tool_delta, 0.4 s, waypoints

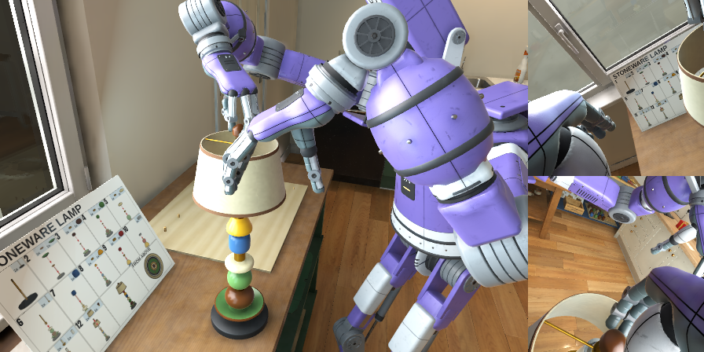R -40 238 694, 0 100 0, 57 0 -82, 34, tips 14 22 124, 24 71 125, 7 71 125, -10 40 66. L 23 240 475, 0 100 0, 100 0 -9, 96, tips 15 12 123, 21 -106 124, 4 -106 125, -13 -107 122. Base. Camera 722, 1 44 90, 100 -3 0

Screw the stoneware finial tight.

R500502500499500470499t500500500m500500500r500500500 L500500500500500500500 B500500500
